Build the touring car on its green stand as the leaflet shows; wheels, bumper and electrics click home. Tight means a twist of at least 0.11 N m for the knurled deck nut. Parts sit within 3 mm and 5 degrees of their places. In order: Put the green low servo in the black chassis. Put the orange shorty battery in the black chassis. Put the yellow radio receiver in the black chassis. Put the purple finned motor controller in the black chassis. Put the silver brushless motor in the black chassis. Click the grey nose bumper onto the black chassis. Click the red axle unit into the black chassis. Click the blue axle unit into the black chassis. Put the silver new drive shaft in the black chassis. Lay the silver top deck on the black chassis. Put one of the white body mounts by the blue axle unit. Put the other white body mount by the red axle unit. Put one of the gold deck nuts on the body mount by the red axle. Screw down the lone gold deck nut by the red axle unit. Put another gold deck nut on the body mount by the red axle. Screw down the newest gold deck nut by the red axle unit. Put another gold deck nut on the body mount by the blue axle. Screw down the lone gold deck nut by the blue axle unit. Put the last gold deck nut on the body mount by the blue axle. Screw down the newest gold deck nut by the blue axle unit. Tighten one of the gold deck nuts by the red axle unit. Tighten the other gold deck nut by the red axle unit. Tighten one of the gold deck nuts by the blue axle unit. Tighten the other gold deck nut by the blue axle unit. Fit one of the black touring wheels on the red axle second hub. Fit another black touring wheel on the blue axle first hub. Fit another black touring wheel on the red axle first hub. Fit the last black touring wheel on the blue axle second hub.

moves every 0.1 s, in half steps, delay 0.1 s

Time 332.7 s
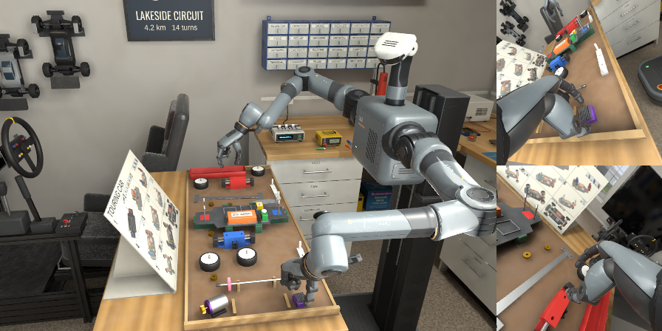C524 R478653584500600500406500467029t517515623i526577624m506544575r487541567e560583660 L532676429500600499549500413025t517483624i526427625m506456575r487460567e625610424

L500504500500498500500t500499500i500501500m500501500r500500501
L500504500t500499500i500497500m500500501r500500501
L500504500m500500501r500500501
L500506500
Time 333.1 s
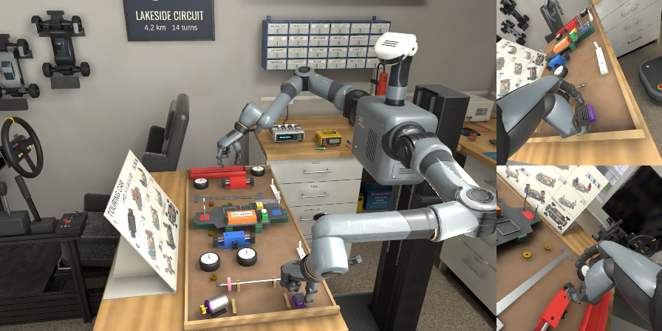C524 R478653584500600500406500467029t517515623i526577624m506544575r487541567e560583660 L532678430500600499549500413022t517481624i526428625m506457575r487460567e625610424

L500516500
L500524500
L500516500
L500506500
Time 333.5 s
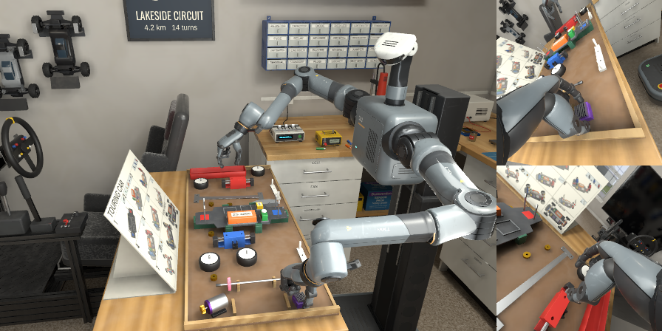C524 R478653584500600500406500467029t517515623i526577624m506544575r487541567e560583660 L532681430500600500549500413023t517481624i526426625m506456575r487460567e625612424

hold
Lt500497500i500503500
Lt500495500i500505500
hold
Lt500495500i500505500
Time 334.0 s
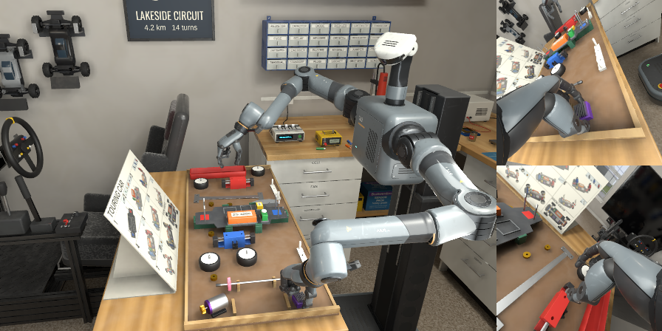C524 R478653584500600500406500467029t517515623i526577624m506544575r487541567e560583660 L532681429500600499549500413019t517478624i526429625m506456575r487460567e625613424

Lt500495500i500502500
Lt500497499i500504499
L500502500t500492498i499509498m500500497r500500497
Lt501488497i499513496
Lt501487497m500500497r500500497
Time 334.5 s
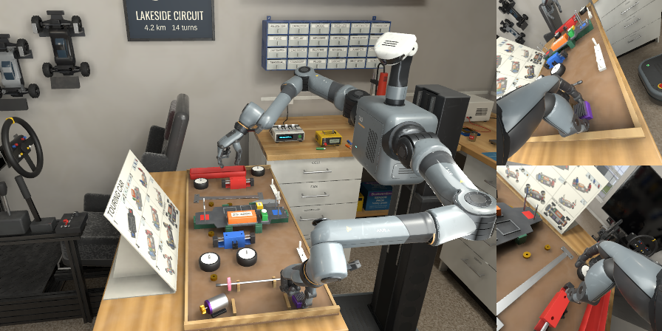C524 R478653584500600500406500467029t517515623i526577624m506544575r487541567e559583660 L532681430500600499549499413016t517476623i526431625m506456573r487460565e625613424

Lt502487497i499513496m500500497r500500497
Li499512497m500500497r500500497
Lm500500497r500500497
Lm500500497r500500497
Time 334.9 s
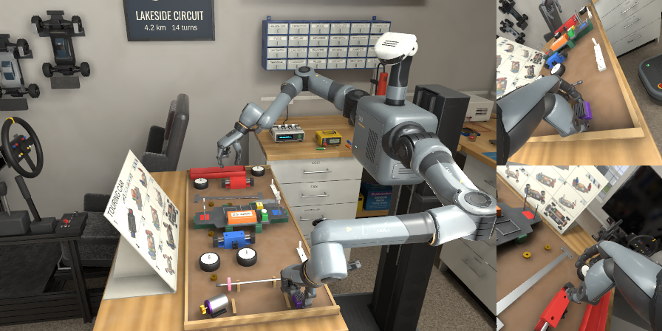C524 R478653584500600500406500467029t517515623i526577624m506544575r487541567e559583660 L532681430500600499549499413015t516476623i525432624m506456570r487460562e625613424

L500498500
L500488500i499513497m500500497r500499497
L499474504
L498460518500504500500m500500497
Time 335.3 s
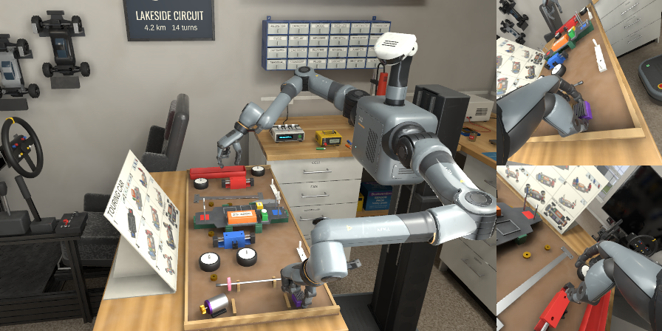C524 R478653583500600500406500467029t517515623i526577624m506544575r487541567e560583660 L532679429500600499549500413015t516476623i525431625m506456566r487459558e625612424

L496454540500512500500t503488498m500499498r500499499
L492462572500522500500e482486498
L488478602500530500500e476498499
L484492617500534500500
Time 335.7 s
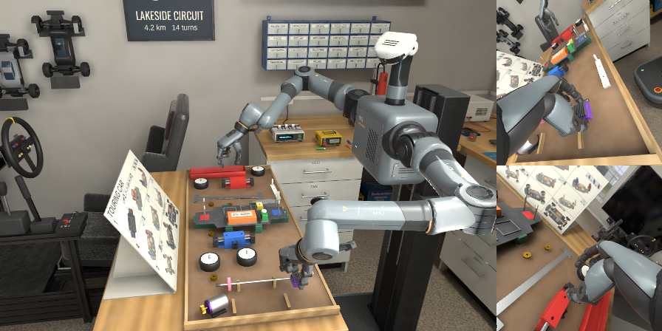C524 R478653584500600500406500467029t517515623i526577624m506544575r487541567e559583660 L530671441500600499539499408016t516476623i525432625m506455564r487458557e624609424

L484502621502536500500
L484506621502536500500
L486512622500536500500
L485516624500534500500
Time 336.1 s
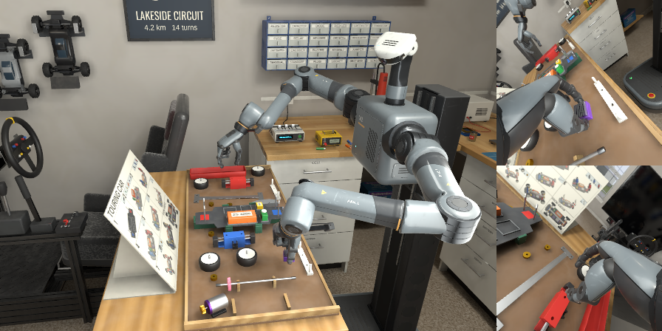C524 R478653584500600500406500467029t517515623i526577624m506544575r487541567e559583660 L527672467499600500513500401016t516476624i525432625m506455564r487458557e615615425

L486520620500534502500
L487524605502530502500
L489528585502526500500
L493528554500516500500
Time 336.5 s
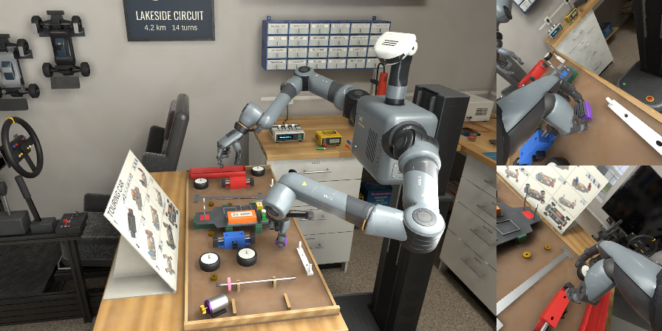C524 R478653584500600500406500467029t517515623i526577624m506544575r487541567e559583660 L524677491499600500489500401016t516476624i525432625m506455564r487458557e600627430

L497522524
L500512508502502502500
hold
hold
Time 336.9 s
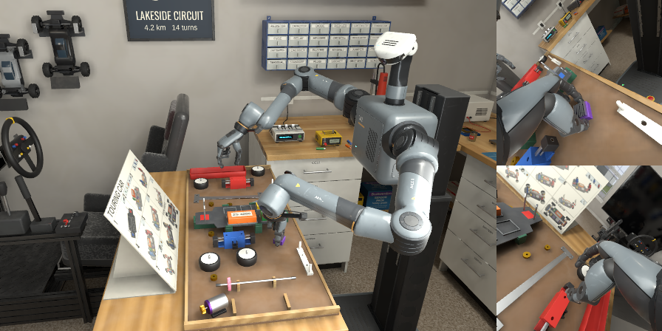C524 R478653584500600500406500467029t517515623i526577624m506544575r487541567e559583660 L523681496499600500483500401016t516476624i525432625m506455564r487458557e595631434

L500500500
hold
Lt504487497m500500499r500499499
hold
hold
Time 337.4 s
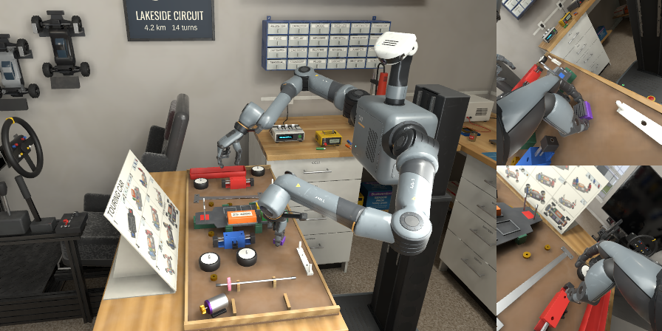C524 R478653584500600500406500467029t517515623i526577624m506544575r487541567e559583660 L523681496498600500484500401016t517476624i525432625m506455564r486457557e595631434

Lt501493499i499506499
Lt499500500i500501500m500500501r500501501
Lt499501500i500499500
Lt499502500i500499500
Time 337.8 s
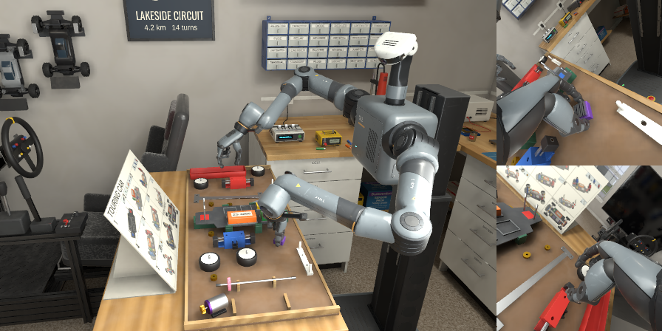C524 R478653584500600500406500467029t517515623i526577624m506544575r487541567e559583660 L523681496498600500484500401018t517477624i526431625m506455563r486457557e595631434

Lt500502500i500498500
Lt500502500i500497500
Lt500502500i500496500
hold
hold
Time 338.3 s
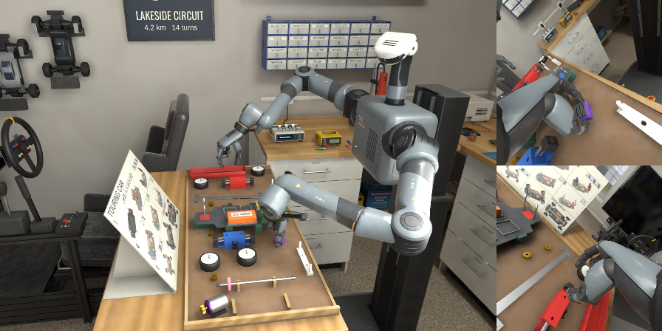C524 R478653584500600500406500467029t517515623i526577624m506544575r487541567e559583660 L523681496498600500484500401022t516480624i526428625m506455564r487458557e595631434

hold
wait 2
L500486500
L500472500
L500462500498502500500m500501504r500501503
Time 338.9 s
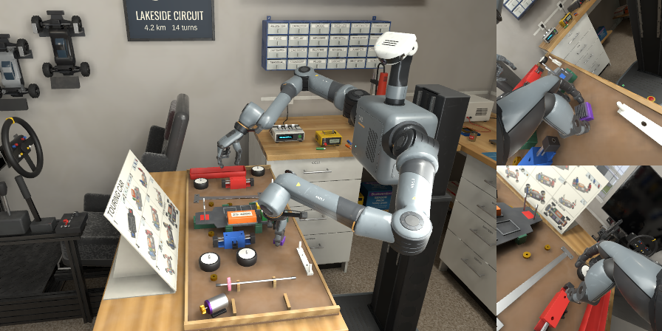C524 R478653584500600500406500467029t517515623i526577624m506544575r487541567e559583660 L523679496498600500484500401023t516481624i526426625m506455564r487458557e595631434

L502462498498508500500i500501500m500501507r500501505
L504472499500520498500m500501507r500502506
L504486499500530498500m500500506r500501506
L502500500498528498500m500500504
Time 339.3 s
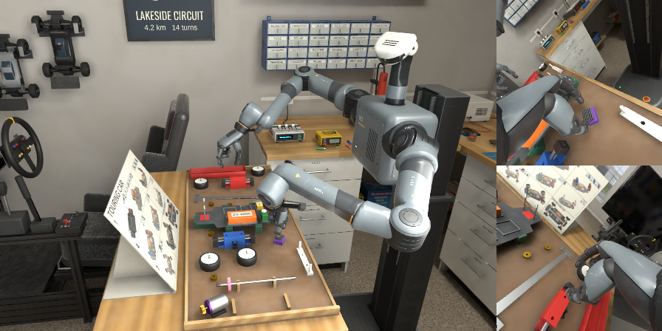C524 R478653584500600500406500467029t517515623i526577624m506544575r487541567e559583660 L524672496499600500474500404022t516481624i526427625m506456571r487460562e593628433

L502506500498518500500m500500503r500500503
L502504500500508500500
hold
hold
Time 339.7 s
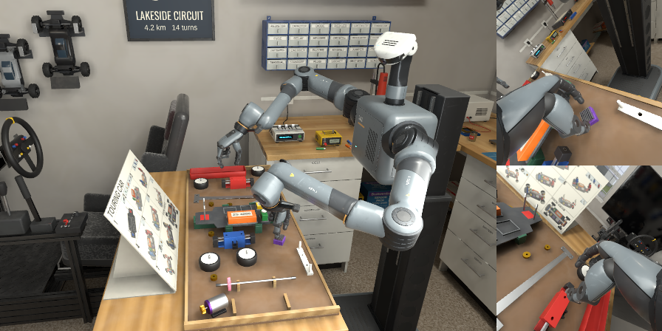C524 R478653584500600500406500467029t517515623i526577624m506544575r487541567e559583660 L524673496499600499463499407022t516481624i526427625m506456574r487460566e590629435

hold
Li500499500
Lt500503501i500495501m500500505
Lt500513502i501484502m500495523
Lt500524500i502474500m500471543
Lt501527497i503474497m500448543
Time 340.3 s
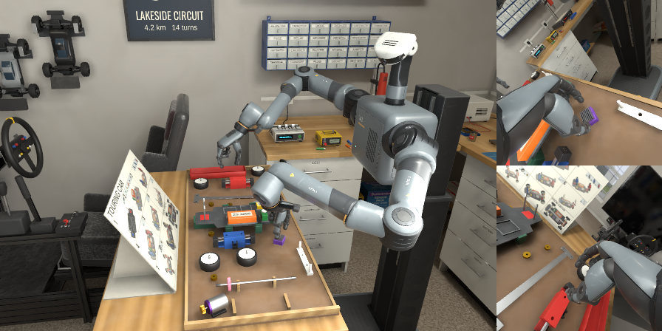C524 R478653584500600500406500467029t517515623i526577624m506544575r487541567e559583660 L524673496499600499463499407029t516485625i526421626m506457581r487460566e590629435

Lt501521496i502482496m500447527
Lm500461508
Lt500505499m500481500
hold
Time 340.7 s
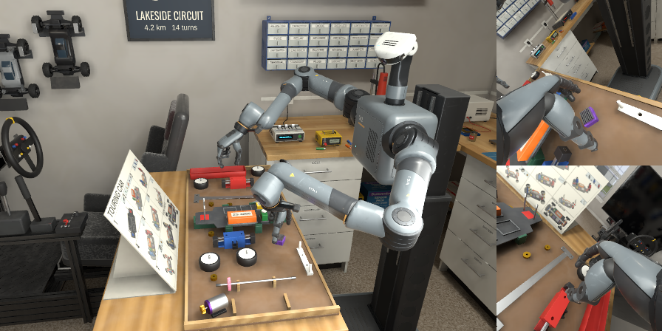C524 R478653584500600500406500467029t517515623i526577624m506544575r487541567e559583660 L524673496499600499463499407096t517512622i529395623m506402625r487460566e590629435

hold
L500502500t500498501i499506502m500503500
L500504500t500492502i499513502m500509501
L500506500t500488502i498516501m500513500
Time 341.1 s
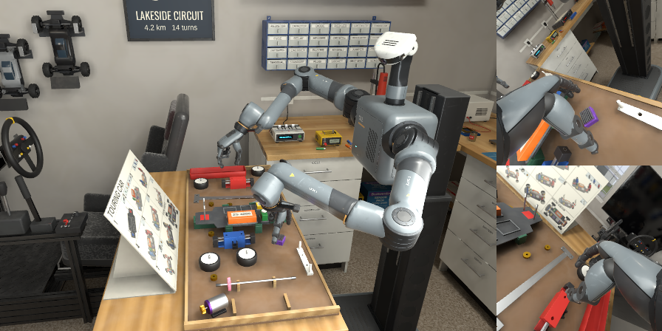C524 R478653584500600500406500467029t517515623i526577624m506544575r487541567e559583660 L524673496499600499463499407096t517513622i529397624m506395624r487460566e590629435

L500506500t500486501m500512500
L500504500i499510500m500512500
L500504500i499511500m500512500
L500504500i500505500m500512500
